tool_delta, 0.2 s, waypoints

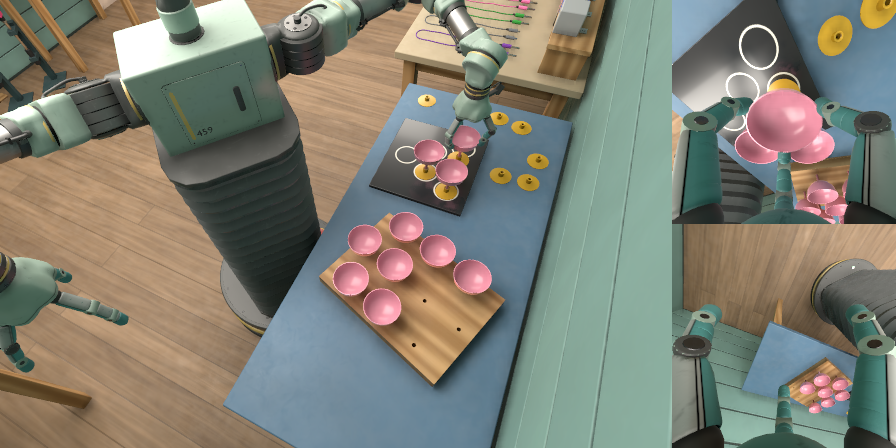R -462 566 206, 0 100 0, 53 0 85, 142, tips 0 -82 147, 71 41 147, -71 41 147. L 292 806 780, 0 100 0, 90 -1 -45, 75, tips 0 46 147, 39 -23 147, -39 -22 146. Base. Camera 952, -6 84 54, 100 8 0

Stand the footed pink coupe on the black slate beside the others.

R500500500500500500500 L500500531501499500485t500487498i484509497m517509496 B500500500
